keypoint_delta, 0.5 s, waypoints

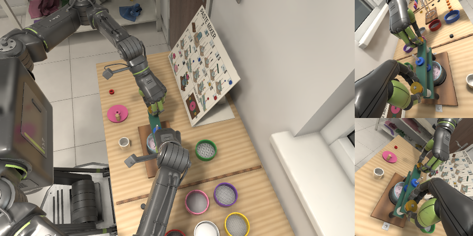R -32 753 344, -1 100 3, -15 -3 99, 22, tips 14 29 124, 24 65 125, 6 66 125, -10 40 60, -21 40 54. L -76 754 511, 2 100 -2, -65 3 76, 22, tips 15 -29 124, 24 -65 125, 6 -65 125, -10 -40 63, -21 -40 56. Base. Camera 916, 2 85 53, 100 -2 0

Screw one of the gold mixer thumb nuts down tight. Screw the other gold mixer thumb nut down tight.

R495501501483499518531500479t503515496i498493498m500490497r499502497l500501497 L505500502523500493462500503t501480493i498512496m499512495r500499494l500499496 B500500500
